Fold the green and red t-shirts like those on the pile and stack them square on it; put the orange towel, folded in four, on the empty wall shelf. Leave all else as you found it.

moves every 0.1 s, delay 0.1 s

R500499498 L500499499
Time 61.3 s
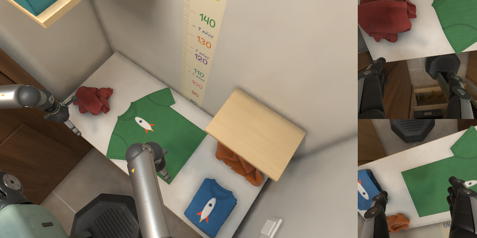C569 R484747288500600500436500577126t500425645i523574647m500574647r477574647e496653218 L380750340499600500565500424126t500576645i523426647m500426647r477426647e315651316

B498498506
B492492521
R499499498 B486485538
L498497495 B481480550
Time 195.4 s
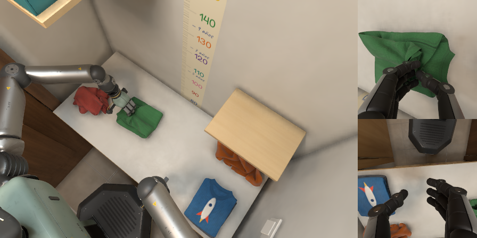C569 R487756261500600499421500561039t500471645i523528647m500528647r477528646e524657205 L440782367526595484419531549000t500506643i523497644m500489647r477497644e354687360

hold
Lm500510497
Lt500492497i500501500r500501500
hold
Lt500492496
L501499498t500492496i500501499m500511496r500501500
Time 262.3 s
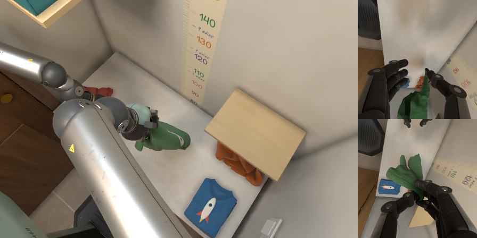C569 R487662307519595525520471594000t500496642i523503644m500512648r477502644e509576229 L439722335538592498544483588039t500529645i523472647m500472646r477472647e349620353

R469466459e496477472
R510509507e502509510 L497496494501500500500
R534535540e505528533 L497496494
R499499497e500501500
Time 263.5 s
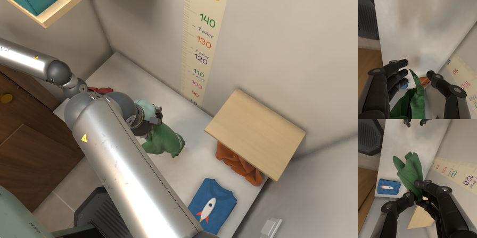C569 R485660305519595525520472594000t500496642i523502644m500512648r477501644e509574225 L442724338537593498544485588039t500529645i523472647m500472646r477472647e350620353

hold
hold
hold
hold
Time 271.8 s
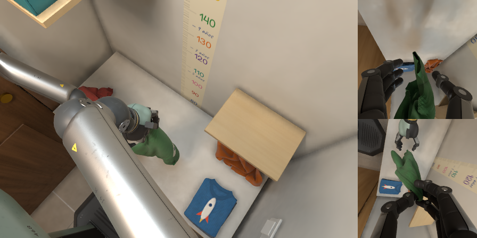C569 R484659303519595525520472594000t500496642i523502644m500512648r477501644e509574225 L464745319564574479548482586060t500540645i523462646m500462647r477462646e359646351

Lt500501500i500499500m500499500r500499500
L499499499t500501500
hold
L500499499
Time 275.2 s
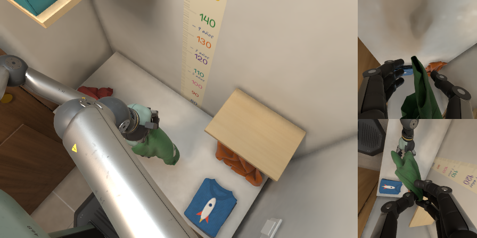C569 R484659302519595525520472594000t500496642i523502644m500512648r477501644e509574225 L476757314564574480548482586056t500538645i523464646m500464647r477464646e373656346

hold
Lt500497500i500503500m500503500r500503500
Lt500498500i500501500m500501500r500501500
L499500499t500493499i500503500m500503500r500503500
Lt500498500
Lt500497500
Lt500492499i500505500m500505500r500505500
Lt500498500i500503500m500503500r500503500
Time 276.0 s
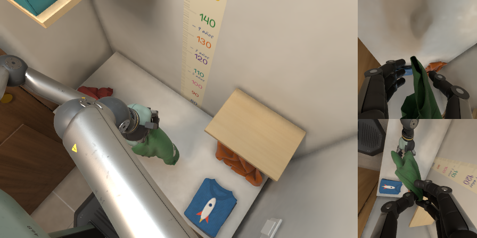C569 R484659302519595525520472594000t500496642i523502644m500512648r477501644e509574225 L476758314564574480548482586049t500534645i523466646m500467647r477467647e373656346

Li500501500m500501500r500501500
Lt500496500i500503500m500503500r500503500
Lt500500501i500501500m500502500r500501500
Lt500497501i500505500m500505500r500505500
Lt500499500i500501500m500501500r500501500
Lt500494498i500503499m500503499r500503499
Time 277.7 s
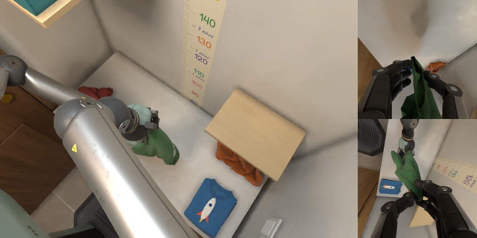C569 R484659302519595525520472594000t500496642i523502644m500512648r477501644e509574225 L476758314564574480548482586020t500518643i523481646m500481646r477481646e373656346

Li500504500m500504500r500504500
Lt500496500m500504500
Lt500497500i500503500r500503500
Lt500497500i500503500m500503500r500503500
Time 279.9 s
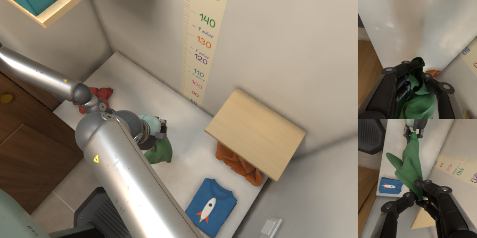C569 R490666298519595525520472594000t500496642i523502644m500512648r477502644e514577221 L458744326549586489550483585000t500505642i523496644m500488647r477496644e363639352

R507512492 L482477513505501506500
R508512492 L483476512505501506500t500493497
R508513492 L484474512505501506500e498474501
R507514492 L484473511505501507500
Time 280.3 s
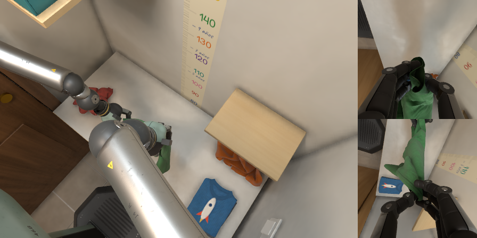C569 R493672295519595525520472594000t500496642i523502644m500512648r477502644e517581219 L450734333541591495552481583000t500505643i523496644m500488647r477496644e359630353

R507514492 L484473511504500507500i500501500r500501500
R508514492 L484473511504500506500
R508515492 L485473511505501506500t500493497m500510497
R508515492 L485473510505501507500
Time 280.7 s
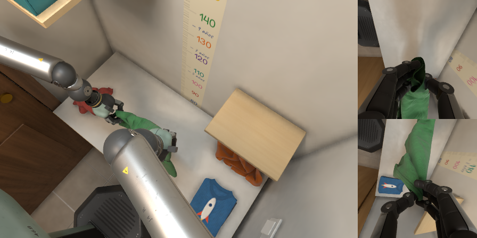C569 R497679292519595525520472594000t500496642i523502644m500512648r477501644e520585217 L443722338532595501554481582000t500505643i523497644m500488647r477496644e356619353

R508515492 L485474510505500507500t500492497
R508516492e505508497 L485473511505501506500t500492496i500501500m500511496r500501499
R508516492 L485473511505501506500
R508517492 L484473510505501506500r500502500e499479495
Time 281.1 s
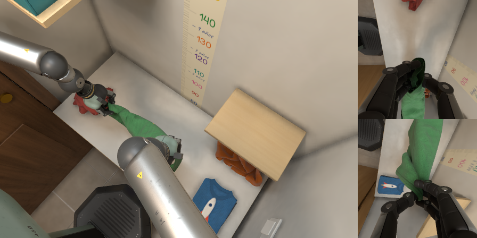C569 R501686289519595524520472594000t500496642i523502644m500512648r477501644e523589215 L436710344523597508557480580000t500505643i523497644m500488648r477497644e354610352

R508518492 L485473510505500506500e500478494
R508518492 L486474509505500506500
R507514493 L489479507504501505500t500492496i500501500
R505510495 L493484505503501504500r500501499
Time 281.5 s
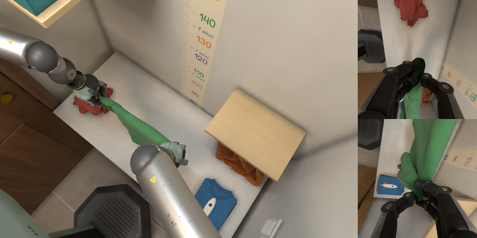C569 R505694286519595524520472594000t500496642i523502644m500512648r477501644e526594212 L430699348515598515559479578000t500505643i523498644m500488648r477497645e352601349

R502505497 L496492503
hold
hold
L499499499
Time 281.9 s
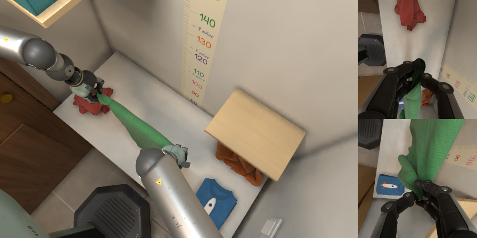C569 R506696285519595525520472594000t500496642i523502644m500512648r477501644e527596211 L429696350513598516560480577000t500505643i523498644m500488648r477497644e352598348

hold
hold
R499499500
hold
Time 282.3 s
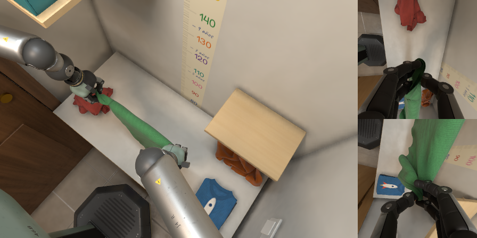C569 R506696285519595525520472594000t500496642i523502644m500512648r477501644e527596211 L429696350513598516560480577000t500505643i523498644m500488648r477497644e352598348

R500500500
hold
hold
hold
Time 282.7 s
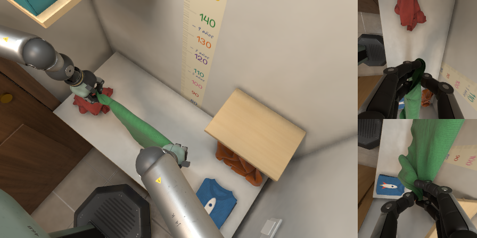C569 R506696286519595525520472594000t500496642i523502644m500512648r477501644e527596212 L429696350513598516560480577000t500505643i523498644m500488648r477497644e352598348

hold
hold
hold
hold
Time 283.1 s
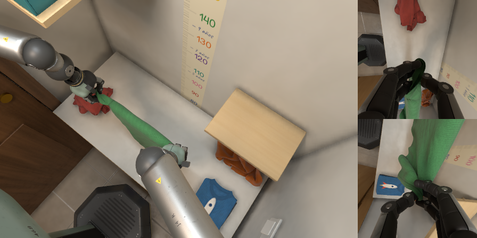C569 R506696286519595525520472594000t500496642i523502644m500512648r477501644e527596212 L429696350513598516560480577000t500505643i523498644m500488648r477497644e352598348

hold
hold
hold
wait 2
R496505497 L497505495
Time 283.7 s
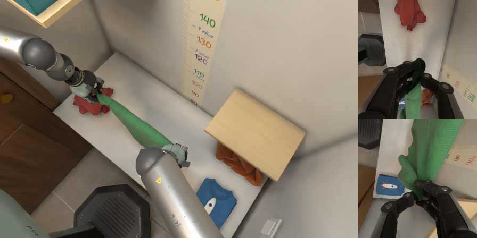C569 R506696286519595525520472594000t500496642i523502644m500512648r477501644e527596212 L429696350513598516560480577000t500505643i523498644m500488648r477497644e352598348

R493511494 L495512491
R490519492 L493519486
R488524491e502511510 L491524483
R487526489e501513512 L490526482
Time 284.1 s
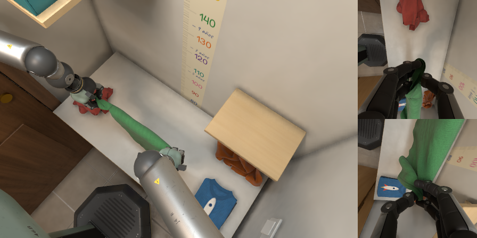C569 R503703284519595524520472594000t500496642i523502644m500512648r477501644e527599213 L427703345513598516560479577000t500505643i523498644m500488648r477497644e353601349

R486526488e504521509 L490526481
R486526488e506528506 L489526479
R486525487 L489524478
R483524485 L488524476
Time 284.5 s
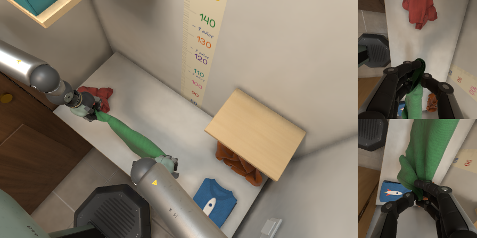C569 R497715279519595524520472594000t500496642i523502644m500512648r477501644e529607217 L422715337512598516560479577000t500505643i523498644m500488648r477497644e355607351

R482523484e502523507 L486523475
R482524485e503531505 L486524476e503524504
R485524488 L489523480e504527503
R491526491 L493525487
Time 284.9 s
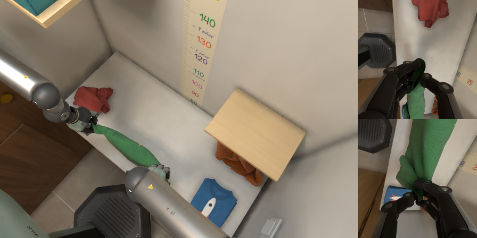C569 R490726273519595524520472594000t500496642i523502644m500512648r477501644e530618221 L417726327513598516561479577000t500505643i523498644m500488648r477497644e357615352

R496527496 L497527494
R501530501e501529497 L501530501500499499500
R503533505e501534493 L505532505e501529500
R506532507e499527495 L506531507e498532499
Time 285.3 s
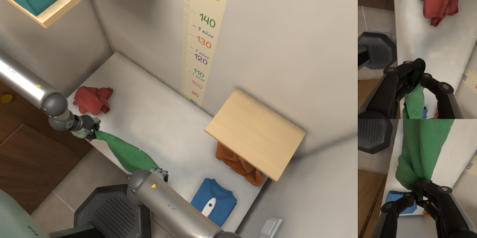C569 R489739272519595524519472594000t500496642i523502644m500512648r477501644e529630222 L416739326513598517560479577000t500505643i523498644m500488648r477497644e359625353

R507529509e498519500 L507530508
R508526511e498516501 L508528511
R509524511e497514502 L510526513
R511521513e497510504 L512524515
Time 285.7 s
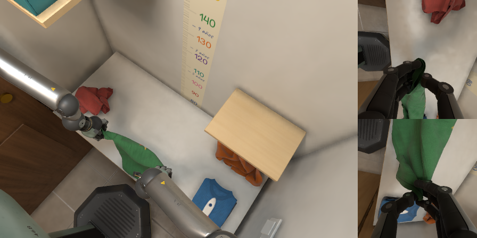C569 R493752277519595524519472594000t500496642i523502644m500512648r477501644e529640222 L420752331513598516560479577000t500505643i523498644m500488648r477497644e360636353

R512520516e496510506 L514522517
R513519517e495510507 L515522519
R513518517e495509508 L516521519
R512517517e495509508 L516521520
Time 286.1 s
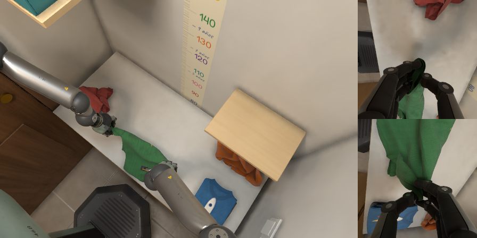C569 R498761284519595524519472594000t500496642i523502644m500512648r477501644e527645224 L426763339513598516560479577000t500505643i523498644m500488648r477498644e364642351

R512517516500499500500e494508510 L515521520501500499500
R511517515499496500500 L515521519503500497500
R510517513497493500500 L515520518505500496500
R510516513497492500500 L515520518506500496500
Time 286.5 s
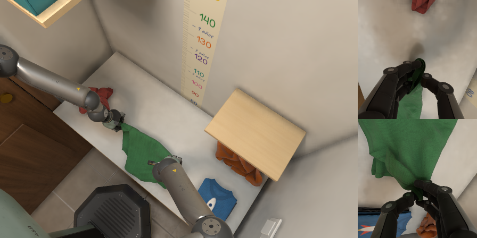C569 R504769291518596523515474595000t500496642i523502644m500512648r477501644e524648229 L434772348515597519559476577000t500505643i523498644m500488648r477498644e370648349

R510514512497492499500 L515519518506500495500e504523492
R508511509498494499500 L511516515505500496500e500521493
R504508506498495500500 L507511510503500497500
R502504502e496507503 L504504505502500498500
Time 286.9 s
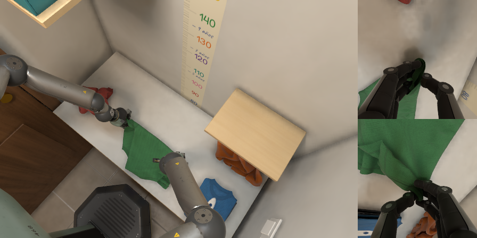C569 R508775296516596521505478597000t500496642i523502644m500512648r477501644e521651234 L439781355520594526558467574000t500505643i523498644m500488648r477498644e372656346

R500500500
hold
hold
hold
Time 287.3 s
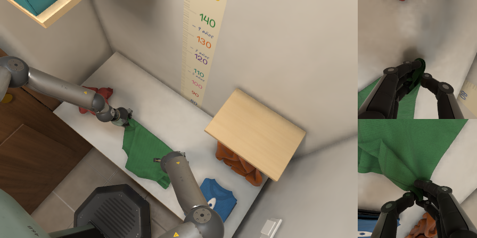C569 R508776297516597520503479598000t500496642i523502644m500512648r477501644e520653234 L440781356521594527558466574000t500505643i523498644m500488648r477498644e373658346

hold
L500499499
hold
Lt500493497m500511496
L498498500t500498499i500497501m500507497r500497501
L497498501t500505501i500493502m500503498r500493502
L497498501t500510502i500489502m500499499r500489502
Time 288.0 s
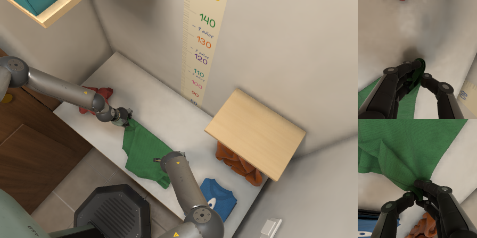C569 R508776297516597520504479598000t500496642i523502644m500512648r477501644e520653234 L440781356521594527558466574000t500505643i523498644m500488648r477497644e373657346

L497498501t500508502i500493502m500501499r500494502
L497497501t500509501i500493501m500497500r500494501
L497497501t500504500i500497500m500498500r500498500
Lt500505500i500495500m500495500r500495500
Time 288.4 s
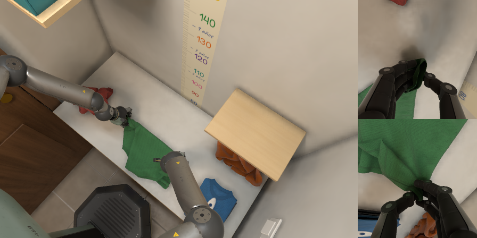C569 R508776297516597520504479598000t500496642i523502644m500512648r477501644e520653234 L439780357521594527558466574007t500513645i523488647m500488647r477488647e372657346

L495494501t500502500i500498500m500498500r500498500
L490484502499500501500t500505500i500495500m500495500r500495500
L486476501497500503500t500503500i500497500m500497500r500497500
L484473496495500504500t500505500i500494500m500495500r500494500
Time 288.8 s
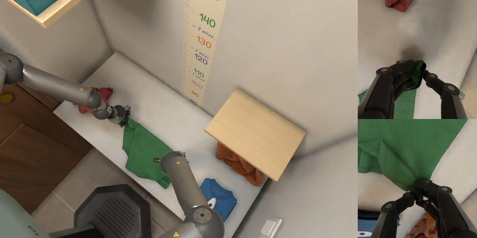C569 R508776297516597520504479598000t500496642i523502644m500512648r477501644e520653234 L436777358520594526558467574016t500518645i523484647m500484647r477484647e369654348

L485477490494500505500t500502500i500498500m500498500r500498500
L489487482495500504500t500505500i500495500m500495500r500495500
L495494472495500504500t500503500i500498500m500498500r500498500
L501497463495500504500t500505500i500495500m500495500r500495500
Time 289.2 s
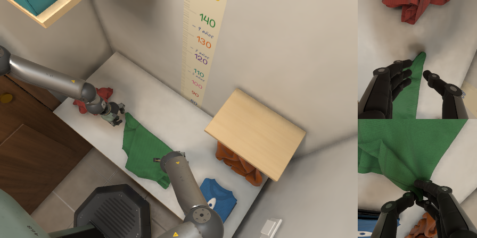C569 R508776297516597520504479598000t500496642i523502644m500512648r477501644e520653234 L430768354515597519560476577024t500522645i523480647m500480647r477480647e364648350

L506498456495500504500t500502500i500498500m500498500r500498500
L508498453495500504500t500505500i500495500m500495500r500495500e525506494
L509498452495500504500t500502500i500498500m500498500r500498500e528505493
L509499453496500504500t500504500i500496500m500496500r500496500
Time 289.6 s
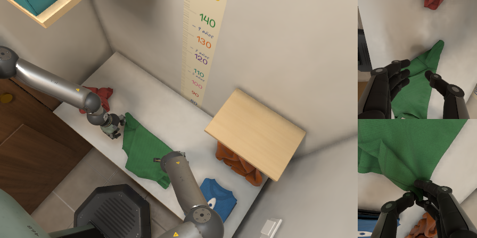C569 R508776297516597520504479598000t500496642i523502644m500512648r477501644e520653234 L432768336509599511561485578032t500526645i523476647m500476647r477476647e371650349

L509500455496500504500
L508501459496500503500i500498500
L508505461496500503500
L507511463496500503500
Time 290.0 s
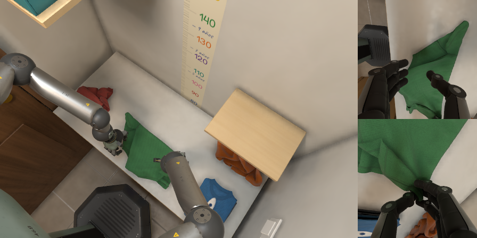C569 R508776297516597520504479598000t500496642i523502644m500512648r477501644e520653234 L437768316504600505561493579039t500529645i523472647m500472647r477472647e382653345

L509516463496500502500
L509520465497501502500
L509520468497501502500
L507516476498500502500
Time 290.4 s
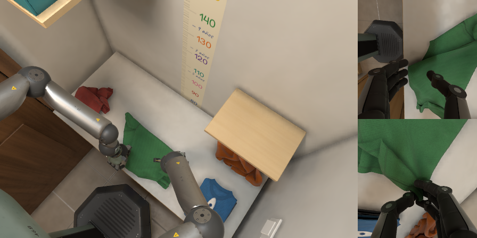C569 R508776297516597520504479598000t500496642i523502644m500512648r477501644e520653234 L441775300500600500562500579040t500529645i523472647m500472647r477472647e392662337

L504510485
L501504493499500500500
L499500498
hold
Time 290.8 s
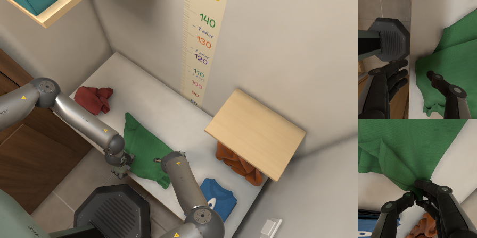C569 R508776297516597521504479598000t500496642i523502644m500512648r477501644e520653234 L443780293498600498562503579040t500529645i523472647m500472647r477472647e396666332

hold
hold
L499502500t500499500i500501500m500501500r500501500
L498505501t500496499i500502499m500502499r500502499
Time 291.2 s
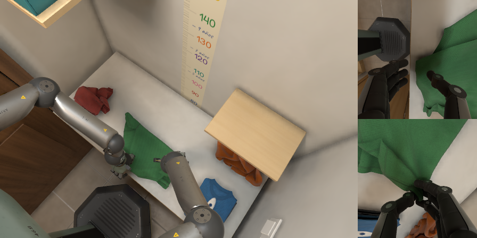C569 R508776297516597521504479598000t500496642i523502644m500512648r477501644e520653234 L443780293498600497562503579040t500529645i523472647m500472647r477472647e396666332

L498508501t500498500i500502500m500502500r500502500
L498510502t500496500i500505500m500505500r500505500
L498510501t500496500
L498510501t500499500i500501500m500501500r500501500
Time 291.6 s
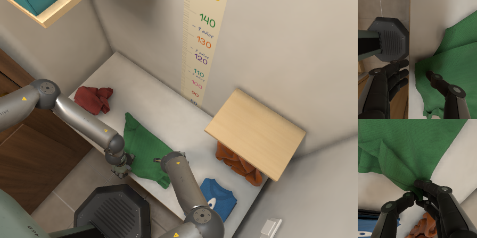C569 R508776297516597521504479598000t500496642i523502644m500512648r477501644e520653234 L443783293498600497562503579035t500527645i523474647m500474647r477474646e396668331

L499511500t500495499i500502499m500502499r500502499
L499511500t500499500i500501500m500501500r500501500
L499508500t500497500
L500505499t500494498i500504499m500504499r500504499
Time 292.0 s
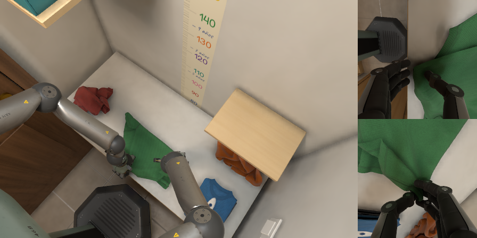C569 R508776297516597521504479598000t500496642i523502644m500512648r477501644e520653234 L442789294498600497562504579028t500523644i523477646m500477646r477477646e396671330

L499503499t500500501i500501500m500501500r500501500
L498502499t500502501
hold
Lt500503502
Lt500501501i500501500m500501500r500501500
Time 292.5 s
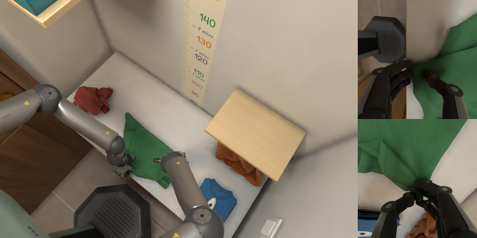C569 R508776297516597521504479598000t500496642i523502644m500512648r477501644e520653234 L443790294499600498562503579025t500521644i523479646m500479646r477479646e396671329

Li500501500r500501500
L499502500t500497500i500502500m500502500r500502500
L500502501t500499500
Li500500501m500500501r500500501
L499501500t500497500i500502500m500502500r500502500
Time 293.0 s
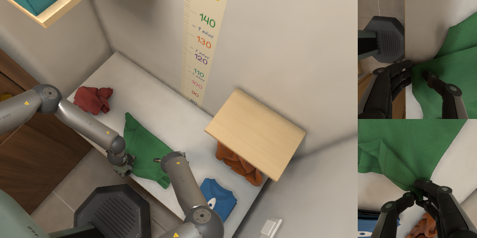C569 R508776297516597521504479598000t500496642i523502644m500512648r477501644e520653234 L443790295498600498562503579021t500519644i523480646m500480646r477480646e396671329

L499501501t500492498i500505499m500505499r500505499e504499498
Lt500490497i500507498m500507498r500507498e505498498
L499501500t500491497i500506498m500506498r500506498
L500501501t500493498i500505499m500505499r500505499
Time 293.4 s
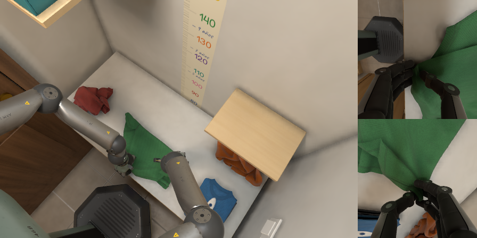C569 R508776297516597521504479598000t500496642i523502644m500512648r477501644e520652234 L443790295498600498562503579009t500512642i523485645m500485645r477485645e397670329

L500500501t500495499m500504499
L500499501
Lt500496499i500502499m500504499r500503499
L500500501i500502499m500505499
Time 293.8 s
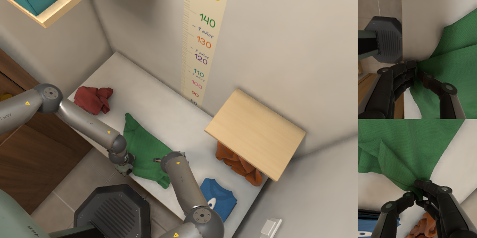C569 R508776297516597521504479598000t500496642i523502644m500512648r477501644e520653234 L444790296498600497562503579004t500508641i523489645m500486645r477488645e397670329

L500500501i500502500r500503500
Lt500497499
Li500502500m500505499
Lt500496499
Lm500506498r500502499
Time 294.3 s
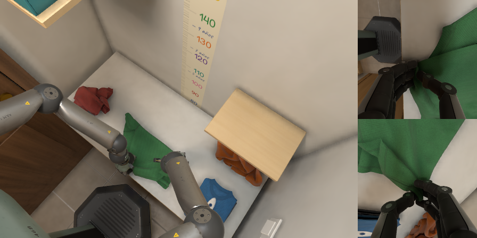C569 R508776297516597521504479598000t500496642i523502644m500512648r477501644e520652234 L444790296498600497562503579002t500507641i523491644m500487646r477491645e397670329

Li500501500
Lt500496499i500501500
Li500501500r500502500
Li500501500m500507498
L499500500t500496498i500501500
Lt500495498i500501500
Li500501500
Lr500502499
Li500501500m500508498
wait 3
L499496500t500495498
